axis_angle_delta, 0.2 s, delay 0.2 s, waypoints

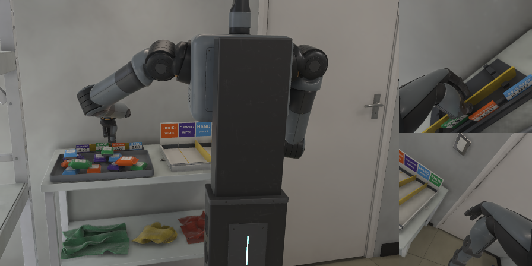R 424 -315 252, 0 0 -100, 100 0 0, 96, tips 17 -13 122, 29 106 123, 6 107 125, -18 107 121. L 644 453 46, -1 0 -100, -99 -14 1, 16, tips 17 -30 124, 25 -63 124, 6 -63 124, -13 -41 66. Base. Camera -1057 233 511, 97 -10 -24, -10 -99 2

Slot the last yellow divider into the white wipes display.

right position: 0.0 0.0 0.0
left position: 0.0 0.0 -0.4; rotation: 0.97 0.09 -0.22 0.5; gripper: 1.5; thumb: 0.0 0.0 0.0; index: 0.0 0.1 0.0; middle: 0.0 0.0 0.0; ring: 0.0 0.0 0.0
